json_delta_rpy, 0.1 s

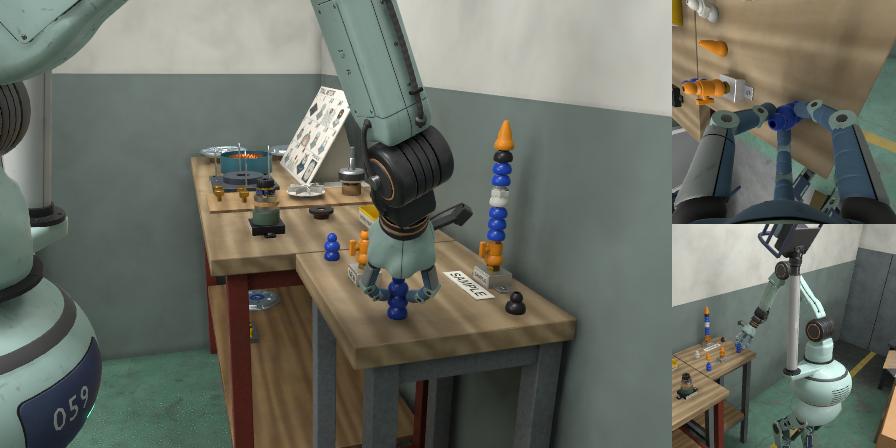R 405 261 849, 0 59 -81, 0 -81 -59, 26, tips 0 -19 147, 19 11 147, -18 11 147. Base. Camera 383 -503 1162, -9 96 -28, 100 9 1

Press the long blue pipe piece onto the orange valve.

{"arm": {"position": {"x": -0.1, "y": -0.1, "z": 0.4}, "grip": 0.07, "thumb": {"thumb_x": 0.0, "thumb_y": 1.2, "thumb_z": -0.6}, "index": {"index_x": -1.4, "index_y": -1.4, "index_z": -0.4}, "middle": {"middle_x": 1.4, "middle_y": -0.2, "middle_z": -0.5}}}
